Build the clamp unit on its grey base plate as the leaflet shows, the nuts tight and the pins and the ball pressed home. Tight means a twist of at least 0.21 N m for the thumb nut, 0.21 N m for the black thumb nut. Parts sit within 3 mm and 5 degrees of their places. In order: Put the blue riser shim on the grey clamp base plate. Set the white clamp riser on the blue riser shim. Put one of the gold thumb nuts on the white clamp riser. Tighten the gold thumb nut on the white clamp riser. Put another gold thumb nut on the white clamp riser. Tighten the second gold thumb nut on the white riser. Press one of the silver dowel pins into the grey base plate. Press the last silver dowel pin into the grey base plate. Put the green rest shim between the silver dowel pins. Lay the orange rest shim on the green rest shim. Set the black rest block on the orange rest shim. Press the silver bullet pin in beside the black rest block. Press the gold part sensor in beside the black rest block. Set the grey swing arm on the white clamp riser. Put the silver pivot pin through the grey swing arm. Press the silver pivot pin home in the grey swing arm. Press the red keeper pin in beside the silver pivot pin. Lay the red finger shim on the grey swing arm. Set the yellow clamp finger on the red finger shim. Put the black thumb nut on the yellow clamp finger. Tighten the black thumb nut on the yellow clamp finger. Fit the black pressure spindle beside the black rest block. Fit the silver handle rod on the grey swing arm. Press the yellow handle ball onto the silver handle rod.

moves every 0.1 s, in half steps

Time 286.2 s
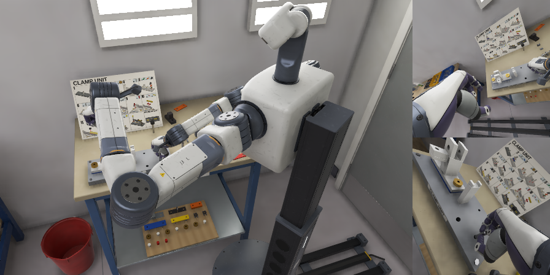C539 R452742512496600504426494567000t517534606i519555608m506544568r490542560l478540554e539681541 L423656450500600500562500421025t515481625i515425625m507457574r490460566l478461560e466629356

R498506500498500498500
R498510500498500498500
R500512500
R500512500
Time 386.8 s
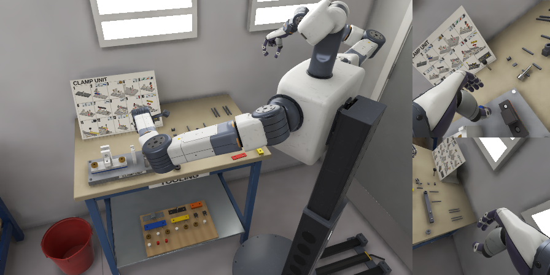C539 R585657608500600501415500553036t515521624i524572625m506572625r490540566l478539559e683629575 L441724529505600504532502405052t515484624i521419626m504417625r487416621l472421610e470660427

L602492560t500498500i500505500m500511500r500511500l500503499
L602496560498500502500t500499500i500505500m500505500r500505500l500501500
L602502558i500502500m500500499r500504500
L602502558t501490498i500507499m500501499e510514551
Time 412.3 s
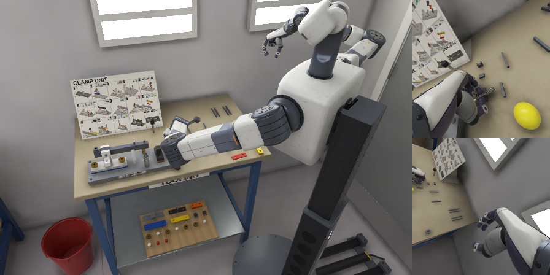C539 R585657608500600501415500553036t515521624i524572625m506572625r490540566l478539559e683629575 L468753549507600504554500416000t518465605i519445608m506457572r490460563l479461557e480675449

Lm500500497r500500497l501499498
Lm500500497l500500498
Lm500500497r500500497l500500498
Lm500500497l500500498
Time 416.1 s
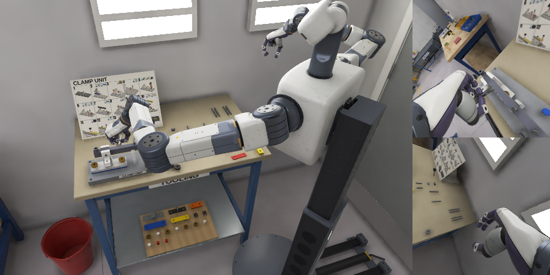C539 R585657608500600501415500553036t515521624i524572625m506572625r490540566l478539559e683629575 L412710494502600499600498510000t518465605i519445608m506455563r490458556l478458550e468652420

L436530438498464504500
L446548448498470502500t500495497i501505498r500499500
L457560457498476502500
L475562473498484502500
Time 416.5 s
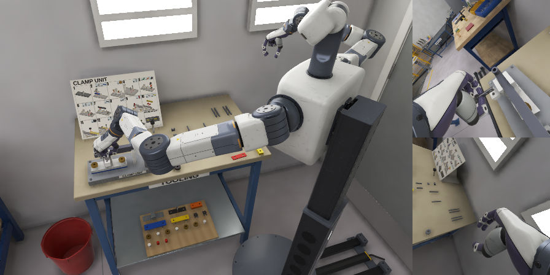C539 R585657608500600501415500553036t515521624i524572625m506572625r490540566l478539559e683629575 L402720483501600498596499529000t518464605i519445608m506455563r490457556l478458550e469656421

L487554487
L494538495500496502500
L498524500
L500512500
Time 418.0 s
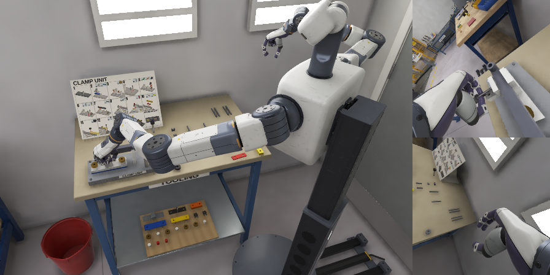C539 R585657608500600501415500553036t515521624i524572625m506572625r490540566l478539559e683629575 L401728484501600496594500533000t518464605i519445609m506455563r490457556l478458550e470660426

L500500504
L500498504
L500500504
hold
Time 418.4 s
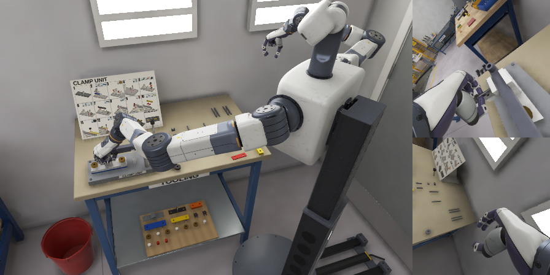C539 R585657608500600501415500553036t515521624i524572625m506572625r490540566l478539559e683629575 L400728484501600496594501533000t518464605i519445609m506455563r490457556l478458550e470659427

L498500504
L498498504
L499498506
L499500506
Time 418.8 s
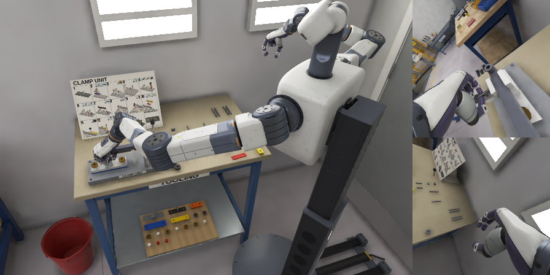C539 R585657608500600501415500553036t515521624i524572625m506572625r490540566l478539559e683629575 L400728485501600496594500533000t518464605i519445609m506455563r490457556l478458550e470659428

L497500510
L497500510
L497498512
L497500512
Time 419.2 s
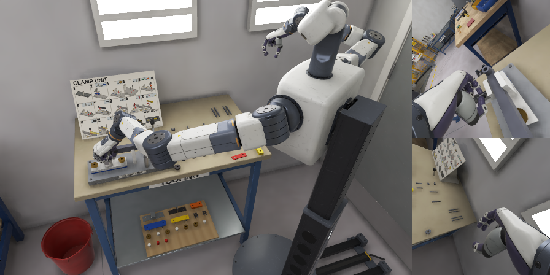C539 R585657608500600501415500553036t515521624i524572625m506572625r490540566l478539559e683629575 L399728487501600496594500533000t518464605i519445609m506455563r490457556l478458550e470659431

L496500514
L497500510
L497498510
L497498508
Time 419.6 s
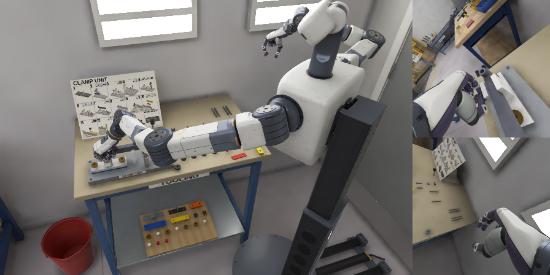C539 R585657608500600501415500553036t515521624i524572625m506572625r490540566l478539559e683629575 L399728489501600496594500533000t518464605i519445609m506455563r490457556l478458550e470659434

hold
Lt500496499i501506496
hold
hold
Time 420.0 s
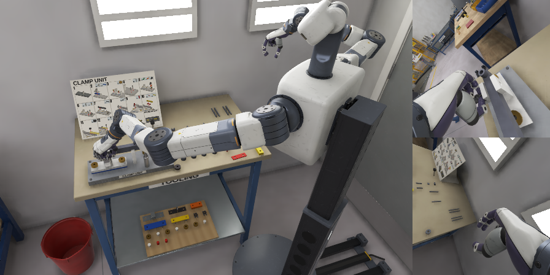C539 R585657608500600501415500553036t515521624i524572625m506572625r490540566l478539559e683629575 L398728490501600496594501533000t517465605i519445608m506455563r490457556l478458550e470659434

Li501505497
Lt500498499i500502499
Lt500501500i500499500
Lt500503500i500497500
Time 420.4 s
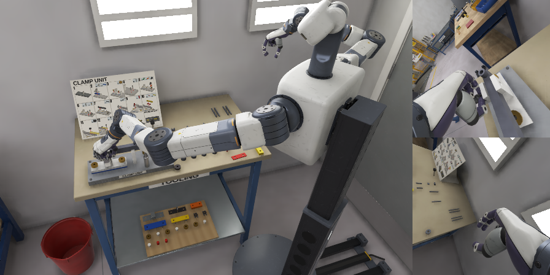C539 R585657608500600501415500553036t515521624i524572625m506572625r490540566l478539559e683629575 L398728490501600496594501533002t517466606i518443609m506455563r490457556l478458550e470659434

Lt500505501i500496500
Lt500511501i499487499m500501504r500501502l500501501
Lt500508501i499489499m500501506r500500504l501502505
Lt500504500m500500506r500501504l500502504
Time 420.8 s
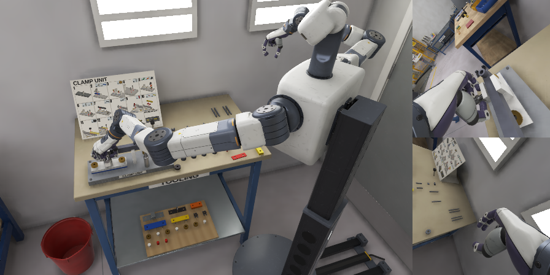C539 R585657608500600501415500553036t515521624i524572625m506572625r490540566l478539559e683629575 L398728490501600496594501533017t517475607i518432608m506456567r490458559l478460553e470659434

Lm500500506r500503504l501502505
Li499500500m500501505r500502504l500500503
Lm500501504r500501505l500500503
L503502494l500500502
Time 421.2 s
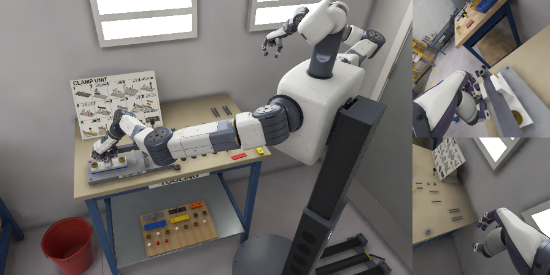C539 R585657608500600501415500553036t515521624i524572625m506572625r490540566l478539559e683629575 L398728490501600496594501533016t517475606i517431607m506457573r490460565l478460558e470659434

L506502487m500500501l501501502
L510502469l501500501
L513502455l501500501
L503502454
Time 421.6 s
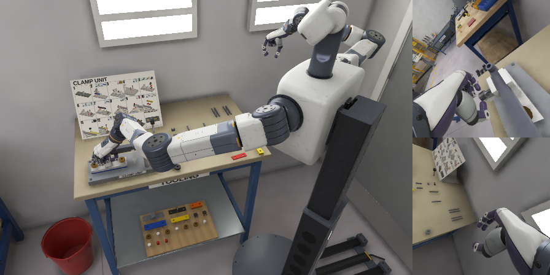C539 R585657608500600501415500553036t515521624i524572625m506572625r490540566l478539559e683629575 L400728484501600496594501533016t517475606i517431607m506457574r490460566l479461559e470659427

L485500468
L477500485
L483500494
L490500499
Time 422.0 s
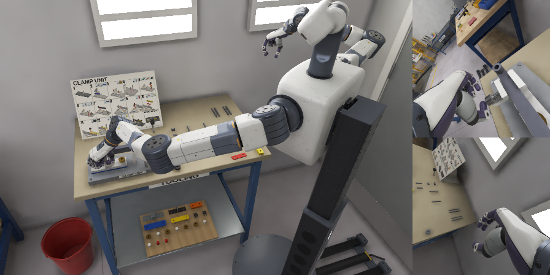C539 R585657608500600501415500553036t515521624i524572625m506572625r490540566l478539559e683629575 L397728480501600496594500533016t517475606i517431607m506457574r490460566l479461559e470659425

hold
hold
hold
hold
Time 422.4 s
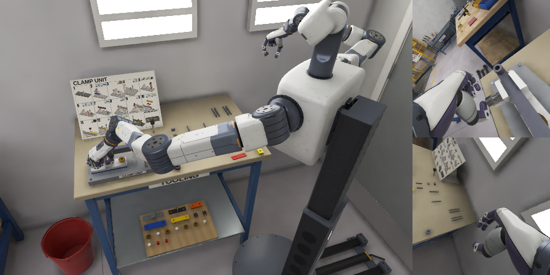C539 R585657608500600501415500553036t515521624i524572625m506572625r490540566l478539559e683629575 L397728479501600496594500533016t517475606i517431607m506457574r490460566l479461559e470659426

L498500502
L497500506
L497500510
L497500512
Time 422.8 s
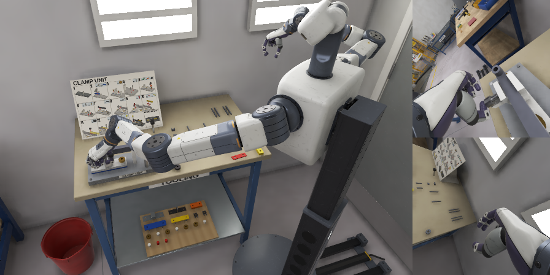C539 R585657608500600501415500553036t515521624i524572625m506572625r490540566l478539559e683629575 L396728481501600496594500533016t517475606i517431607m506457574r490460566l479461559e470659427

L497500512
L497500512
L497500512
L497500512
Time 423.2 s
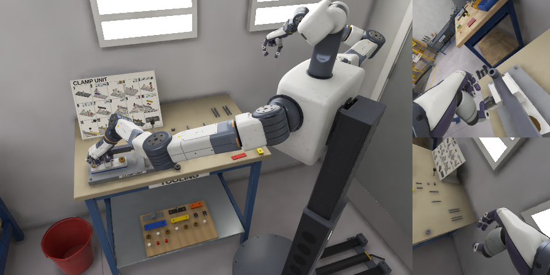C539 R585657608500600501415500553036t515521624i524572625m506572625r490540566l478539559e683629575 L396728483501600496594500533016t517475606i517431607m506457574r490460566l479461559e470659430

L497500512
L496500514
L495500511
L495500511
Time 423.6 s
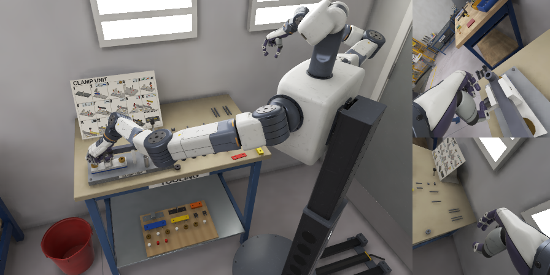C539 R585657608500600501415500553036t515521624i524572625m506572625r490540566l478539559e683629575 L395728485501600496594500533016t517475606i517431607m506457574r490460566l479461559e470660433

L497500512
L497500512
L497500512
L497500512
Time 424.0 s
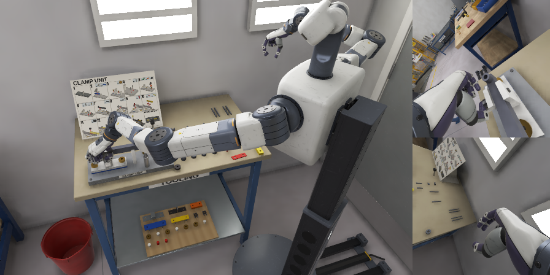C539 R585657608500600501415500553036t515521624i524572625m506572625r490540566l478539559e683629575 L394728487501600496594500533016t515475606i517431607m506457574r490460566l479461559e470660436

Lt503500500
hold
L497500508
L500502502t505500500
Lt506500500
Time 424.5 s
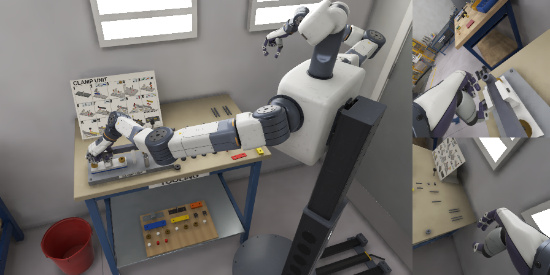C539 R585657608500600501415500553036t515521624i524572625m506572625r490540566l478539559e683629575 L394728487501600496594501533016t515475606i517431607m506457574r490460566l479461559e470660436

hold
L499500506t505499500
hold
Lt505499500
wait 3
L499500508
L499494508
L499482508
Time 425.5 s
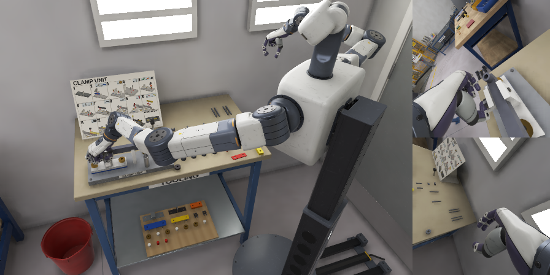C539 R585657608500600501415500553036t515521624i524572625m506572625r490540566l478539559e683629575 L394728487501600496594501533016t517475607i517431607m506457574r490460566l479461559e470660435

L507464511
L526438517502504500500
L551428526502510500500t505498499
L579442529500512498500t500499500
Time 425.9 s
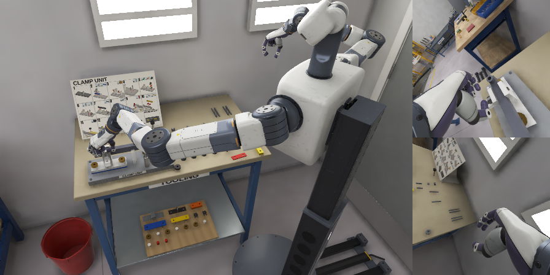C539 R585657608500600501415500553036t515521624i524572625m506572625r490540566l478539559e683629575 L399718490500600497595501530015t521474606i517431607m506457574r490460566l479461559e469656430

L597462531500514498500t497500500
L607478534500518498500t496501500e500494468
L607492532500518498500e500498478
L611498535500518498500e502502486
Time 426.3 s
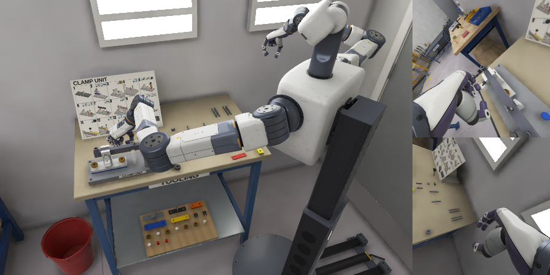C539 R585657608500600501415500553036t515521624i524572625m506572625r490540566l478539559e683629575 L419712496500600498598501519015t517474606i517431607m506457574r490460566l479461559e469655423

L613504537500518498500e502508496
L611504537500518498500
L611506537500520498500
L611506537500520498500
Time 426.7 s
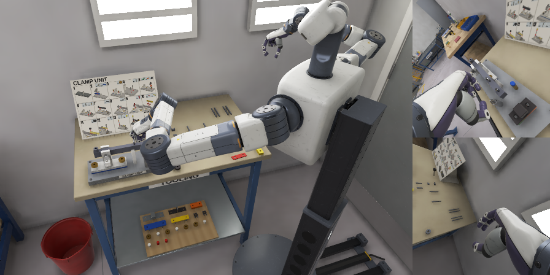C539 R585657608500600501415500553036t515521624i524572625m506572625r490540566l478539559e683629575 L442712504500600498600500506016t517474606i517431607m506457574r490460566l479461559e470657423

L609506536500518498500
L609506536500518498500e504514533
L609506536500518498500e504512539
L609504536500518498500
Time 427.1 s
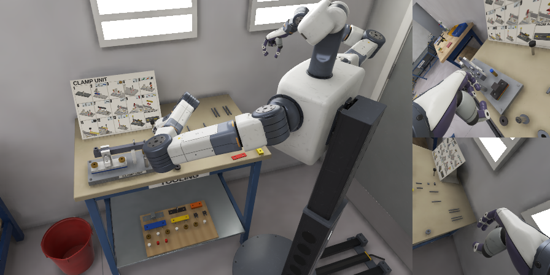C539 R585657608500600501415500553036t515521624i524572625m506572625r490540566l478539559e683629575 L464714511500600498600500493016t517474606i517431607m506457574r490460566l479461559e471661429

L609504536500518498500
L609506536500518500500
L609508536500518500500e517524560
L606508538502518500500e519522563
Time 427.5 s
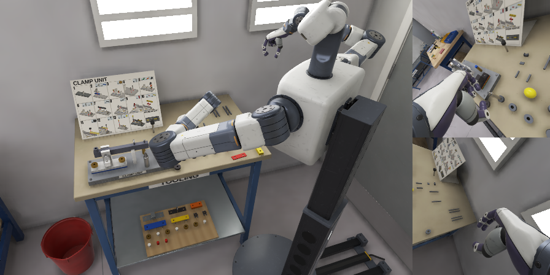C539 R585657608500600501415500553036t515521624i524572625m506572625r490540566l478539559e683629575 L486715519500600499598500480016t517474606i517431607m506457574r490460566l479461559e473666440

L604510538502518498500e525524565
L603516536500518498500e529526564
L603522534500518498500e535528566
L599526533500516500500e539530563
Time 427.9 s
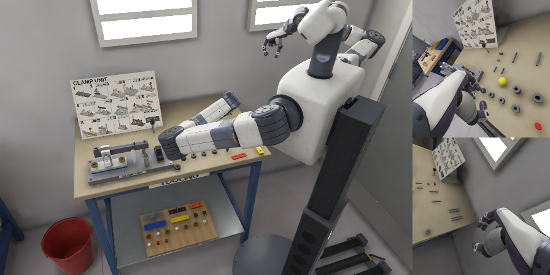C539 R585657608500600501415500553036t515521624i524572625m506572625r490540566l478539559e683629575 L508718527501600499595499468016t517474606i517431607m506457574r490460566l479461559e479671454

L595534531500516500500e544532559
L589544530502516500500e547532552
L577554527502512500500e544534541
L562564521502510498500e541534529
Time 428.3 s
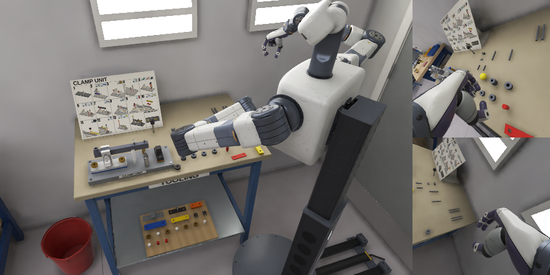C539 R585657608500600501415500553036t515521624i524572625m506572625r490540566l478539559e683629575 L526726533500600500591500458016t517474606i517431607m506457574r490460566l479461559e488678465

L543568515500508500500e533530514
L523562507e524524503
L512550503e514518498
L502536500
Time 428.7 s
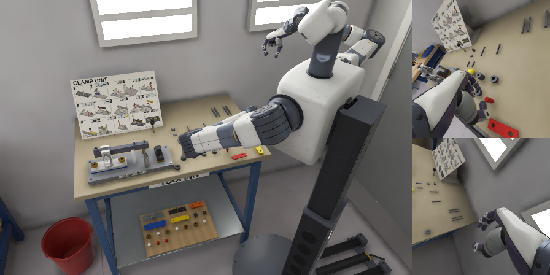C539 R585657608500600501415500553036t515521624i524572625m506572625r490540566l478539559e683629575 L532739535500600500589500455016t517474606i517431607m506457574r490460566l479461559e494683467

L500520500
hold
L500502500
hold
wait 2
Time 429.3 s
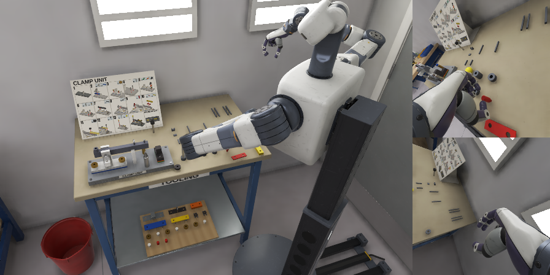C539 R585657608500600501415500553036t515521624i524572625m506572625r490540566l478539559e683629575 L532741535500600500589500455016t517474606i517431607m506457574r490460566l479461559e495684466

L498508498
L498516496
L498524496500500498500
L498526496
